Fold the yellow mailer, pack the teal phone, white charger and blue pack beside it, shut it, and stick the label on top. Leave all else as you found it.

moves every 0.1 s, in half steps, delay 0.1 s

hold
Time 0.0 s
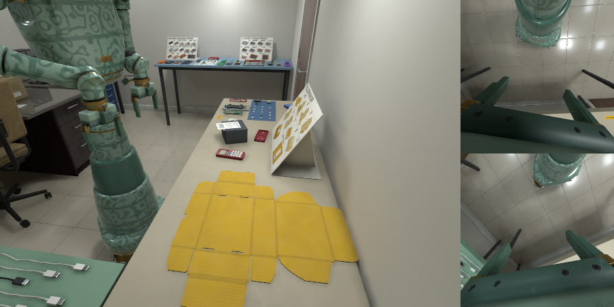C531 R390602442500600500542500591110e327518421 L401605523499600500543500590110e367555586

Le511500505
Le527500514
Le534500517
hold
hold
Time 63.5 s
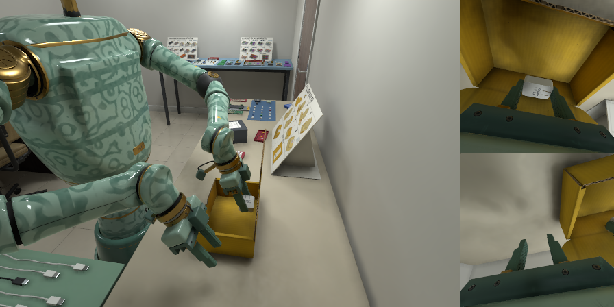C531 R493617337555583491516500599040e406556299 L512627385535593494517500599053e482557458

L511536500
L509530500
L503530499
L500524500
L499516502
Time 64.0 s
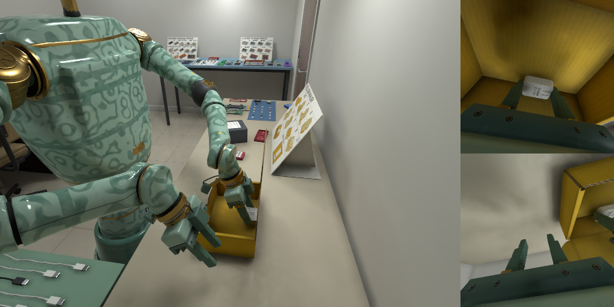C531 R493617337555583491516500599040e406556299 L515638385536593493518500598053e478563455

L499508502
L500502500500500500510
hold
hold
hold
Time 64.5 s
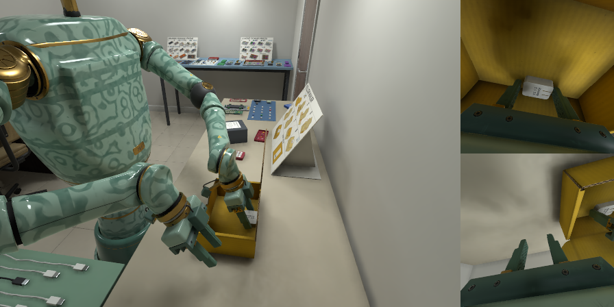C531 R493617337555583491516500599040e406556299 L515640385536593493518500598063e477564454

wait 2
R484476502 L499484502
R469452501 L497464501
R462442501 L493444501
R467446500 L488432503e527464519
R480466500 L482424505
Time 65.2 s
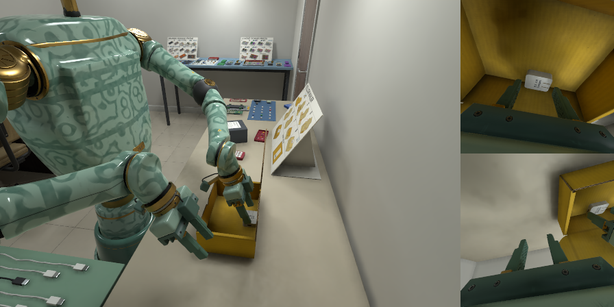C531 R487609337555583491516500599040e401551296 L514633385536593493518501598063e480561457

L477424512501498503503
L488440545501492503500
L501456581501486503503
R499498502 L507466597501484503500
L509468601501482503503
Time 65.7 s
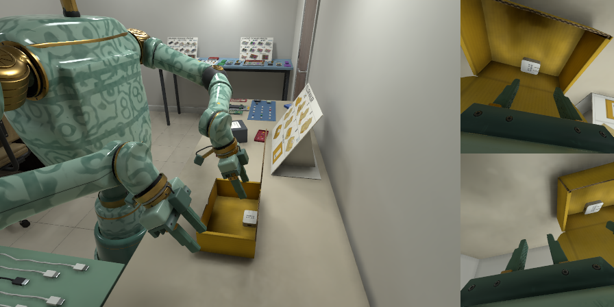C531 R485605337555583492516499599040e399549295 L511615395536593495513501599069e488552469

L508468600501482503500
L508468600501482503503
L507468602500482504500
L507468602500482504503
L507470602501482503500
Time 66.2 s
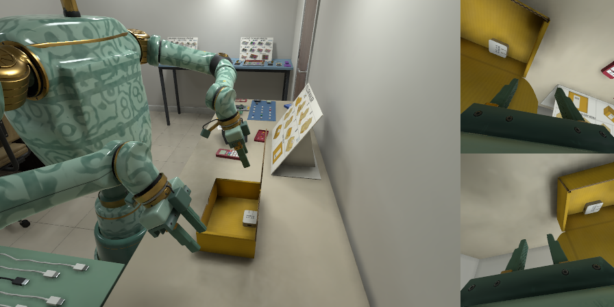C531 R485605337555583492516499599040e399549295 L513606422534594500496502600075e491545494

L507472602501482503503
L506482604501482503500
L505494605501482503503
L505506605501482503500
L503512605501482503500
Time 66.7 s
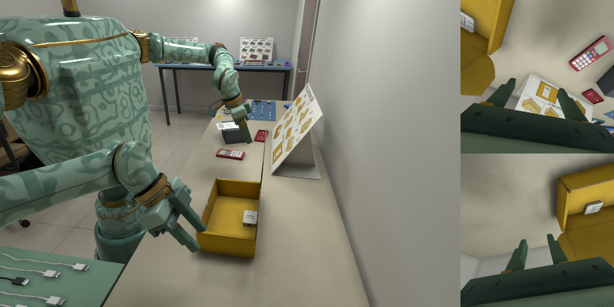C531 R485604337555583492516499599040e399549295 L515600450532595505480502598084e486540518

L503516606501482503500
L503516605499482502505
L502516604499482502500
L502516604501482503503
L502516604501482503500
